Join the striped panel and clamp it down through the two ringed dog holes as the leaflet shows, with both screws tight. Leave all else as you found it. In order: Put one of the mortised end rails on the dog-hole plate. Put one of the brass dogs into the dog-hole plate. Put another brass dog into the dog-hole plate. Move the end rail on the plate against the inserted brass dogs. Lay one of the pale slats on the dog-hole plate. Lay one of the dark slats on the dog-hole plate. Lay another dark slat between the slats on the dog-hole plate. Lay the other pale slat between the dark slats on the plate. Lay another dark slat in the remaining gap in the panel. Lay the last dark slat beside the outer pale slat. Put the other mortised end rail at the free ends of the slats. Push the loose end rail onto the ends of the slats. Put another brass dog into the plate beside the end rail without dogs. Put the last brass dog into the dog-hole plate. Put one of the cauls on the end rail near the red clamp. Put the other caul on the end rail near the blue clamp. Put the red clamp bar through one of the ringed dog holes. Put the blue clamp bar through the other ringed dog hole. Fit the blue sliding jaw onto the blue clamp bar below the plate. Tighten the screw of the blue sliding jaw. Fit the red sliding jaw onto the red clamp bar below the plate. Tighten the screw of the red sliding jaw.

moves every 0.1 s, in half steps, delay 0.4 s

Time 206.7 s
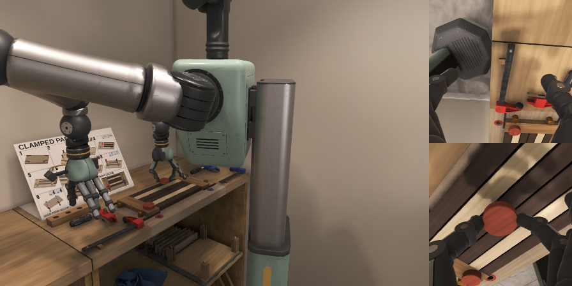C515 R446625571503600501597496524037t500471645i523579645m500526646r477589640e494523612 L405602449500600499419500558099t500559645i523398629m500442646r477398629e404501382

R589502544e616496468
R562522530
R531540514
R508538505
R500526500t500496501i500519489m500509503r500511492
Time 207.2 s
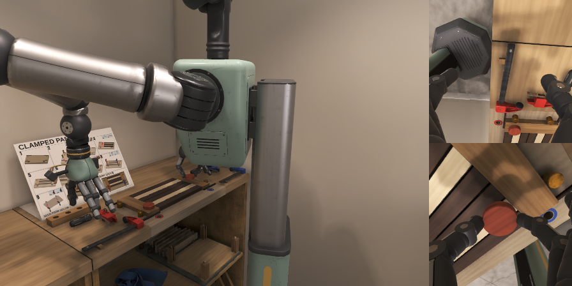C515 R476625586503600501597497524037t500471645i523579645m500526646r477589640e539526608 L406602449500600499419500558099t500559645i523398629m500442646r477398629e404501382

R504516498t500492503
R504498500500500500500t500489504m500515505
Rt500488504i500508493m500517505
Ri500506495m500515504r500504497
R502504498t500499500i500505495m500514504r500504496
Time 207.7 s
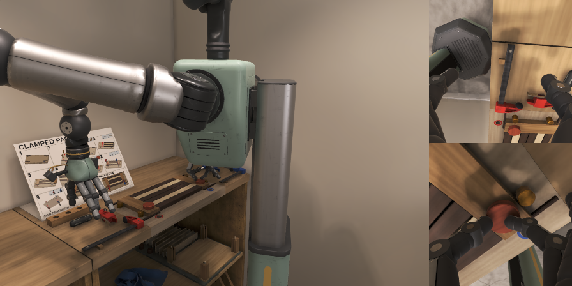C515 R481631589503600501597497525013t500482642i523588640m500513642r477593637e541525607 L405602449500600499419500558099t500559645i523398629m500442646r477398629e404501382

Rt500502500m500514504r500504496
Rm500514504
Ri500504496m500514504
Ri500504496m500514504
Rm500514504
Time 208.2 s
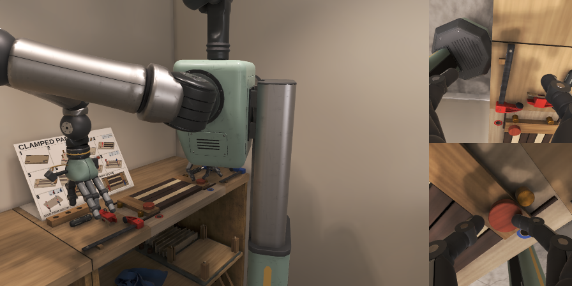C515 R481631589503600501597497525032t500472645i523601630m500522645r477600632e541525607 L405602449500600499419500558099t500559645i523398629m500442646r477398629e404501382

hold
R504506496m500515504
R502508496
R500508494i500504496m500515504
R500508494
R500508494
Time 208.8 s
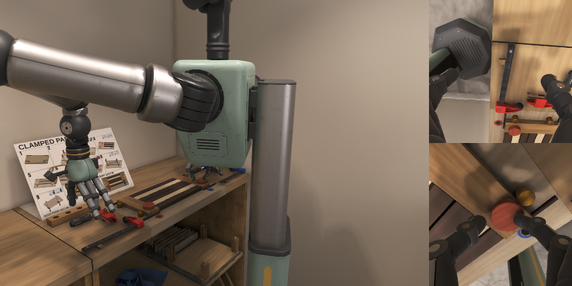C515 R481630589503600501597496525032t500474645i523599633m500523646r477602629e541525607 L405602449500600499419500558099t500559645i523398629m500442646r477398629e404501382

R500508494i500504496
hold
Rm500510504
Ri500504496m500509503
Rt500499500
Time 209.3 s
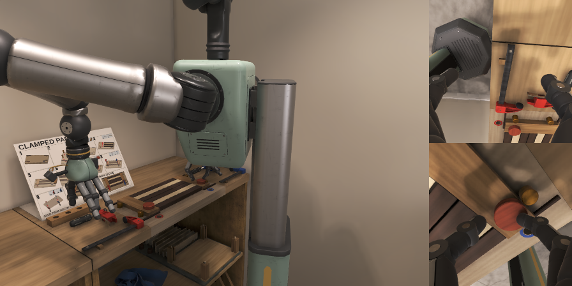C515 R480630589504600502597496525036t500474645i523598633m500528647r477602629e539525608 L405602449500600499419500558099t500559645i523398629m500442646r477398629e404501382

R506506494t500496499m500513502
R506500494t500492500m500517502
R508500497t500489500i500504496m500521501
R512502501t500489500m500520499
R512502501i500506494m500504498
R512500499m500493498
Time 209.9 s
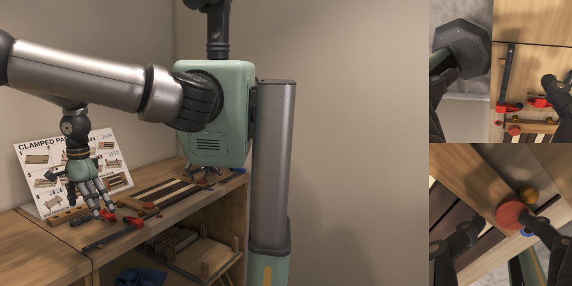C515 R480630588504600502597496525041t500472645i523598633m500531648r477602629e539525608 L405602449500600499419500558099t500559645i523398629m500442646r477398629e404501382

R510504497m500490499
R506512498i500504496
R502516498t500499500m500496500
R500514498
R496508496
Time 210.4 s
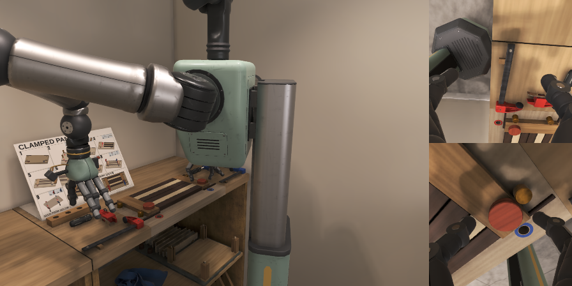C515 R483631589503600501597497525066t500461645i523599632m500544647r477602629e542525607 L405602449500600499419500558099t500559645i523398629m500442646r477398629e404501382

R490506495
R488506495t500497501i500504496
R488506495t500495501
R492504495t500493501
R498502498t500491502
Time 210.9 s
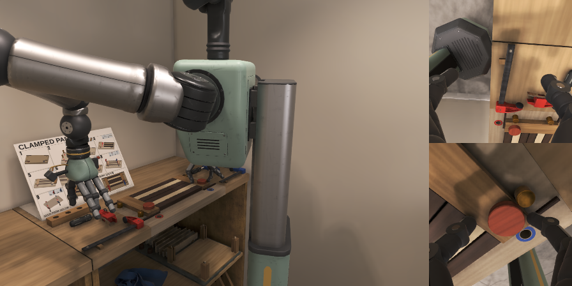C515 R482634588502600501597497525058t500463644i523598633m500539647r477602629e540525607 L406602449500600499419500558099t500559645i523398629m500442646r477398629e404501382

R502494498t500490502i500504496
R504482498t500490501
R506470500t500496500
R510466501t500501500
R510476499t500503500i500504496
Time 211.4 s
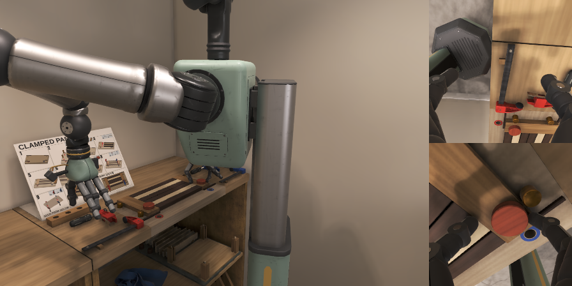C515 R481633588502600501597497525060t500462645i523598633m500540647r477602629e539525608 L405602449500600499419500558099t500559645i523398629m500442646r477398629e404501383

R504488498i500506494
hold
hold
R502500498i500504496
hold
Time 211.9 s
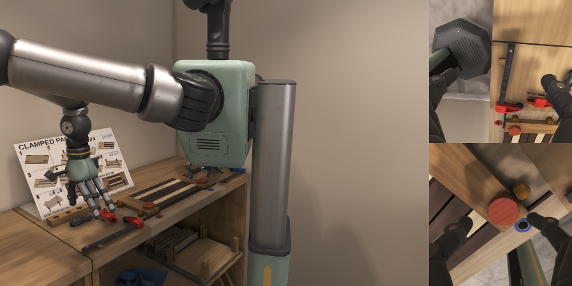C515 R482627589503600501597497525064t500457646i523598633m500539647r477602629e543524606 L406602449500600499419500558099t500559645i523398629m500442646r477398629e404501382

hold
R502498494
hold
Ri500504496
hold
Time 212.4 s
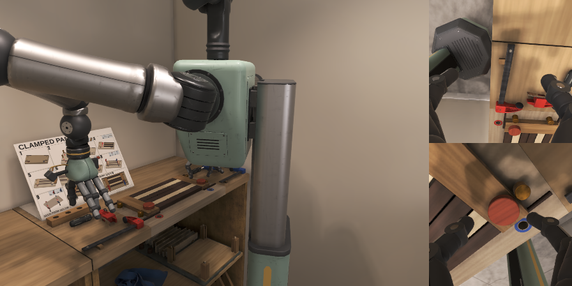C515 R482627589503600501597497525063t500458645i523599633m500539647r477602629e543524606 L405602449500600499419500558099t500559645i523398629m500442646r477398629e404501382

hold
R498498526500514500500t500502500m500498500e510510497 L511510521504500496500
R494498558500530502500t500505500m500494500e513510493 L519524545511500493500
R490498588502542502500t500508500m500491500 L526536566515500491500
R489498605502550502500t500511500m500495500 L531544580517502489500
R486498611502554502500t500505500m500495500 L534546587519502487500
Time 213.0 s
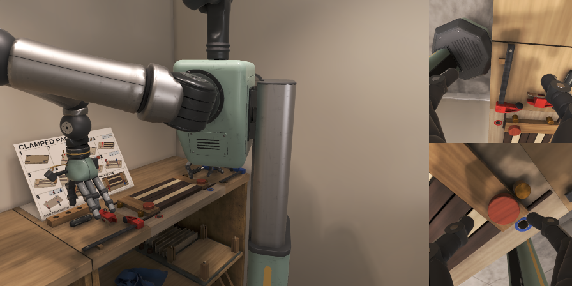C515 R482627589503600501597497524063t500458645i523598633m500539647r477602629e543524606 L406602450500600500419500558099t500559645i523398629m500442646r477398629e404501382

R486498613502556502500t500505499m500496499 L534546587519500487500
R487496609502554500500t500504499i500504497m500493499r500499501e471508512 L533546582519500487500e487552545
R487494605502552500500t500502500i500504496m500499500r500501500 L533544578519500487500e489548539
R490496584502542502500t500503500m500497500 L526534564517500491500
R494498562502532502500t500501500m500501500 L519524545513500493500
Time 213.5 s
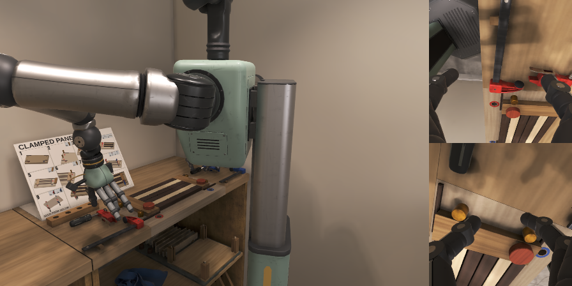C515 R479627619501600500596499473045t500468645i523598633m500530647r477602629e543525606 L414615473512598515419501559099t500559645i523398629m500442646r477398629e399515395

R498496532502518500500 L512512523
hold
hold
hold
R506516494 L511520509494502506500
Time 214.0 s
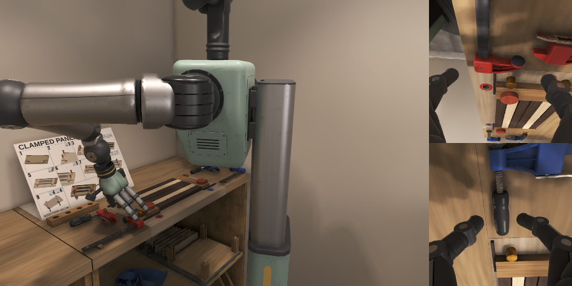C515 R477627639500600500581500442039t500471645i523602629m500527646r477603629e537526609 L420623489520594526419501559099t500559645i523398629m500442646r477398629e397524402

R509532493502500500500 L519540519487502509500
R508536495 L521548521487502509500
R506532496 L517544517489500509500
R502524496 L510538507494500506500
R500518494 L504530500498500504500
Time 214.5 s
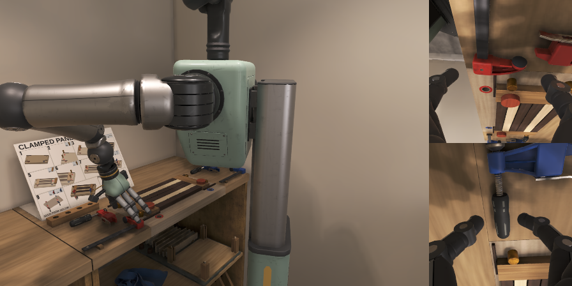C515 R477630639501600501581500441040t500471645i523602629m500528646r477603629e536526609 L422628491517596522420500560099t500559645i523398629m500442646r477398629e397527410

L504516496
R502500498 L502504496500500500500
hold
hold
R502498498
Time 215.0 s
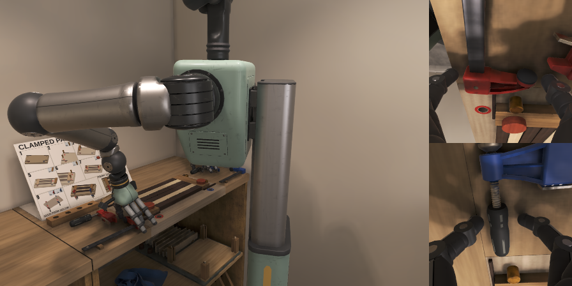C515 R478637638501600501581500441040t500471645i523602629m500528646r477603629e533526610 L425638494512598517420500560099t500559645i523398629m500442646r477398629e398532419

hold
R500496496 L500498498
hold
R500496498 L500498500
hold
hold
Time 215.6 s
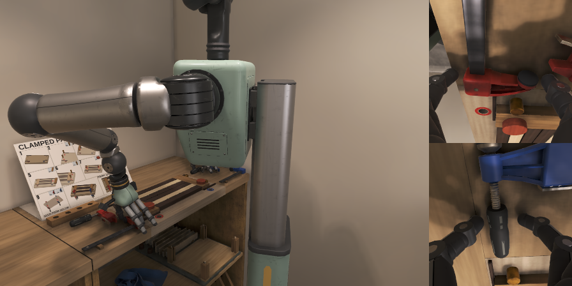C515 R478637639501600501581500441040t500471645i523602629m500528646r477603629e533526610 L425638494513598517420500560099t500559645i523398629m500442646r477398629e398532419

hold
Rt500504500m500497500 L502500498t500495500m500504500
Rt500507500m500494500 L504502500t500492500m500507500
Rt500510500m500490500 L504502500t500489500m500510500
Rt500512500m500489500 L502500500500498502500t500491500m500511500
Rt500503499m500497499 Lt500496500m500512500
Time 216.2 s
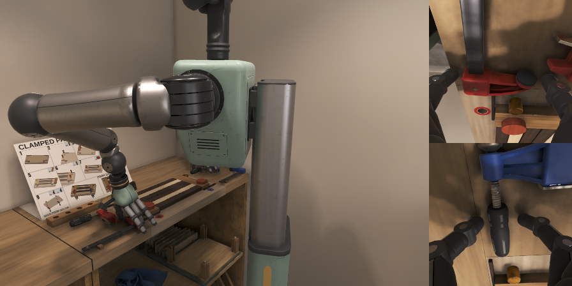C515 R478637639501600501581500441040t500471645i523602629m500528646r477603629e533526610 L424638494513598517420500560099t500559645i523398629m500442646r477398629e398532419

Rt500508496i500498502m500488495r500497503 L502498498500500500500t500496501i500502502m500516500r500502502
Rt500517492i500496504m500475488r500494505 Lt500485500i500505504m500531497r500505505
Rt500523489i500494505m500467482r500494505 Lt500473498i500506505m500543491r500506505
Ri500494505r500494505 Li500506505m500540491r500506505
R498498498500502500500t500524489i500494505m500467482r500494505 L500498496t500467496i500506505m500543489r500506505
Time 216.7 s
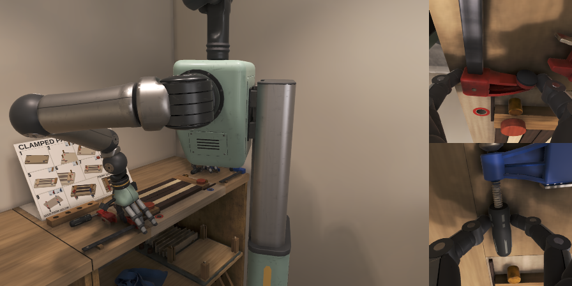C515 R478637639501600501581500441021t500480645i523602629m500519646r477603629e533526610 L425638495512598516419500559084t500552645i523398629m500450646r477398629e398533420

R490496493500516500500i500493505r500494505 L500486496i500507505r500506505
R483496489500532500500i500493505r500494504 L500472494i500507505r500507505
R477496486500542502500i500493504r500496503 L497452490t500468496i500507504r500505503
R475498486500546502500i500493504r500497502 L491434485502500498500i500507504
R477496486500546500500i500493504r500497502 L487428479506500494500t500469496i500506503m500544489r500503502e497452454
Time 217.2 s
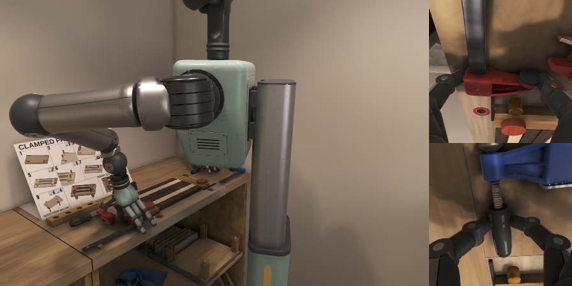C515 R477637639501600501580500440017t500482644i523595636m500516645r477594636e533526610 L425638494512598516420500559080t500552645i523406636m500454647r477405636e398532419

R479496487500546500500i500493504r500499501 L484428473513500489500i500506503r500505503
R481498489500538500500 L480430467521500483500i500506503
R487496489500528500500 L476434462530500478500
R493496491500516500500 L473438458534500474500
L469444456536500472500i500502501r500502501
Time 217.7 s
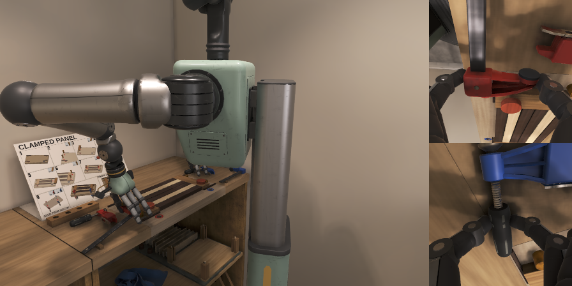C515 R471637636501600501553500415017t500482644i523585642m500517645r477589640e529526611 L423625492514597519420500559079t500551645i523415642m500454647r477412640e397524413

L467450452538500472500
L465452450540500473500
L469448454536500474500
L473444458530500478500e529500450
L480446469521500483500
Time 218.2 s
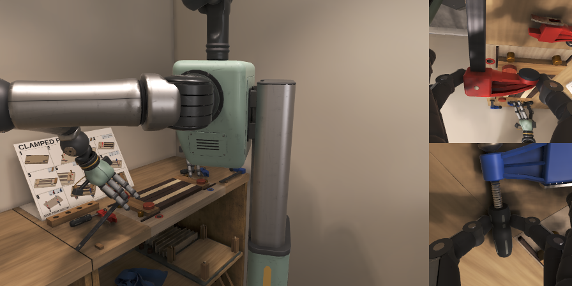C515 R468637634501600500533500406017t500482644i523580644m500517645r477588641e526526612 L415606481535581547419501559079t500551645i523421645m500454647r477417643e405524374

L487454479515500489500
L495472488508502495500
hold
L500498498500500498500
hold
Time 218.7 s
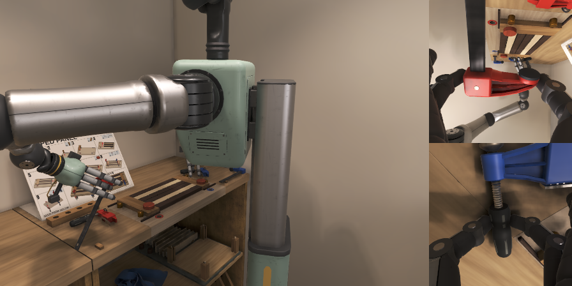C515 R468637634501600500533500406017t500482644i523580644m500517645r477588641e526526612 L408593472549557566419500559079t500551645i523422645m500454647r477417643e413525361

hold
hold
hold
L504498496
hold
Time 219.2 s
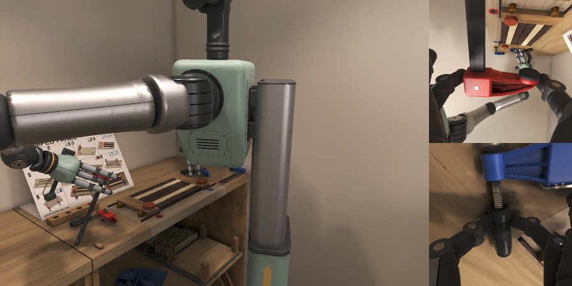C515 R468637634501600500533500406017t500482644i523580644m500517645r477588641e526526612 L406589471551553568420500560079t500551645i523422645m500454647r477417643e413525360

hold
L502498498
hold
hold
R502498498t500512496m500482493 L513492519504498494500
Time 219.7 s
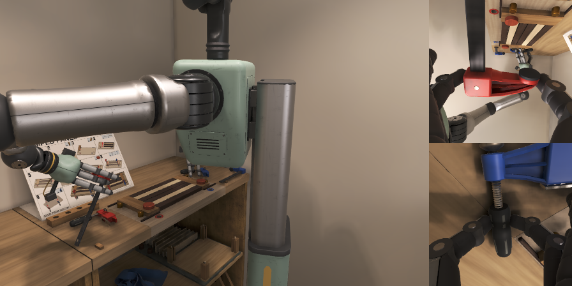C515 R468637634501600500533500406017t500482644i523580644m500517645r477588641e526526612 L407590470551553568420500560079t500551645i523422645m500454647r477417643e414525359

R502500498t500499500m500499500r500501500 L525488542509498487500
Rm500501500 L532488556513498481500
L534486564516498477500
R502498498t500500499 L536484567516498477500
Rt500499500m500501500r500499501 L536484567516498477500
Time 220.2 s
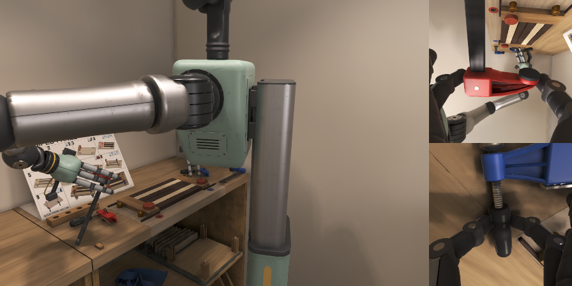C515 R468637634501600500533500406018t500481644i523580644m500517645r477588641e526526612 L409589474552550569419502559079t500551645i523422645m500454647r477417643e413528361

Rt500495500i500501499m500504500r500499501 L536488567518496477500
R502492498t500489501i500512493m500510501r500507495 L536494567518496477500
R500470498t500486501i500514492m500513501 L538502567516498477500e493558548
R501446492t500486501i500515491m500514501r500512491 L538510567516498477500e496562552
R497442462496494500500t500487500i500510492m500513500 L538518563516496477500e505568550
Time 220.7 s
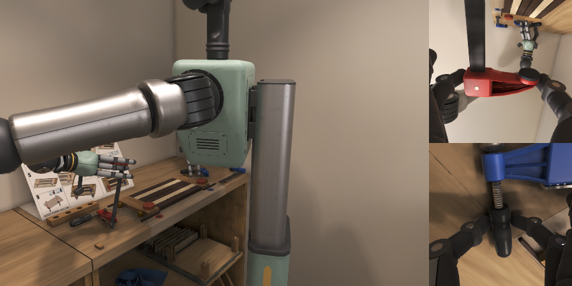C515 R468637635501600500533500406023t500479644i523580644m500520645r477588641e526526612 L418585493559528576420511559079t500551645i523422645m500454647r477417643e409542370

R495450427490488499500t500488500m500512500e514504495 L538520561516496477500
R492466405486484499500m500508500e506506498 L533518552513496481500
R491482395482482501500i500505496r500504496e498504500 L525516542511498487500
R489488389482482499500i500505496 L514508523507498492500
R489488389482482499500i500503497r500504496
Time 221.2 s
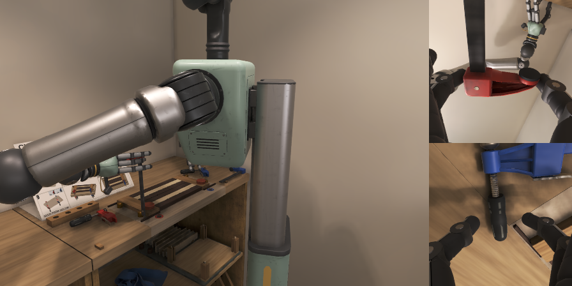C515 R467627629501600498536498407057t500462645i523596635m500537646r477598633e531526610 L428588512561503579422520559079t500551645i523422645m500454647r477417643e410559383

R492488387482480499500i500504496r500503498 L502498496
R491488389482482499500
R491488389482482499500i500504497r500503497
R491488391482482501500
R489488389482482501500
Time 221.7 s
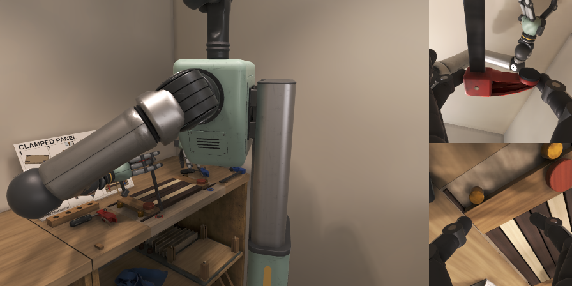C515 R464623603503599485550485414069t500456645i523599633m500543647r477599632e530526611 L432590520559492580423523559079t500551645i523422645m500454647r477417643e412566389

R491488391482480499500
R491488389482480499500
R491488391482482499500
R491488395482482499500
R491488401484484501500e428496497 Le498500502
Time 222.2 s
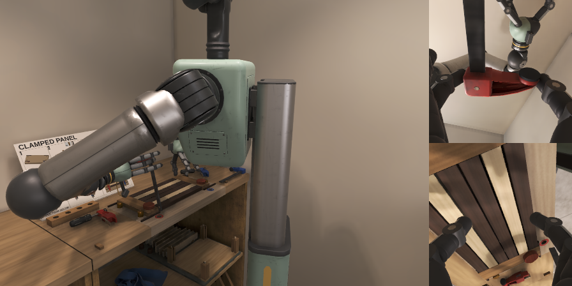C515 R460620569508595469565471430069t500456645i523603629m500543647r477602629e518525613 L432590520559492580423523559079t500551645i523422645m500454647r477417643e412566389

R493490419486486501500e438494496
R496492440490490499500
R500496466
R501498490498498502500
hold
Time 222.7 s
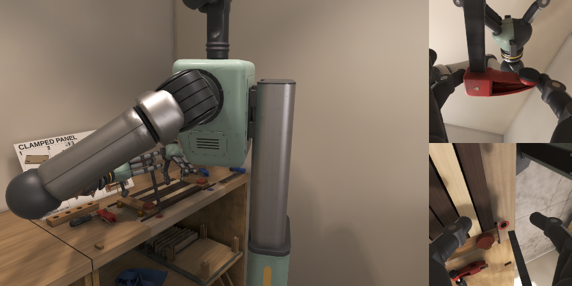C515 R457617541515589456576461447069t500456645i523603629m500543647r477603629e499525613 L432590520559492580423523559079t500551645i523422645m500454647r477417643e412566389

hold
hold
hold
L500498496
L498498496
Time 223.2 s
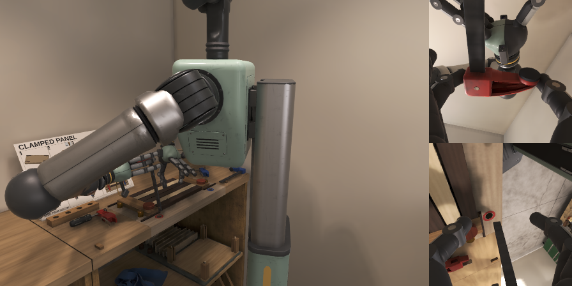C515 R456617535516587454578460452069t500456645i523603629m500543647r477603629e496525613 L432590520559492580423523559079t500551645i523422645m500454647r477417643e412566389

hold
L502496498
hold
hold
L498514496502500498500
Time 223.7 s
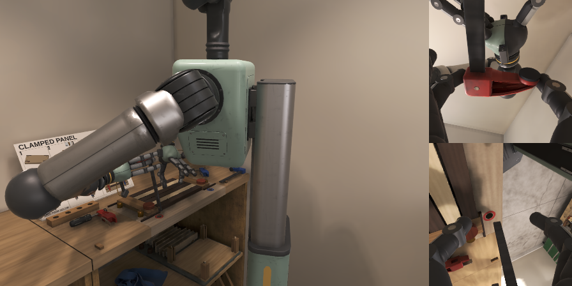C515 R456617535516587454578460451069t500456645i523603629m500543647r477603629e496525613 L432590519559492580423523559079t500551645i523422645m500454647r477417643e412566389

L496530494506500496500
L498528494504498496500
L500518496
L502510498
L504506498
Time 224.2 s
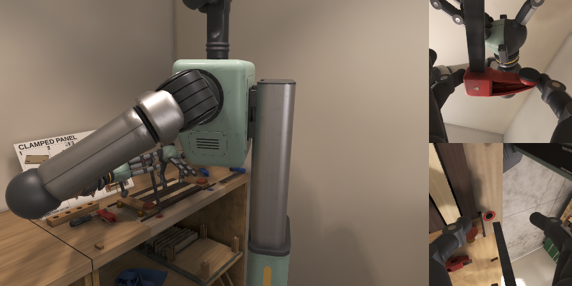C515 R456617535516587454578460451069t500456645i523603629m500543647r477603629e497525613 L431593519559491580423523559079t500551645i523422645m500454647r477417643e412568390

L502502498
hold
hold
hold
L502496496
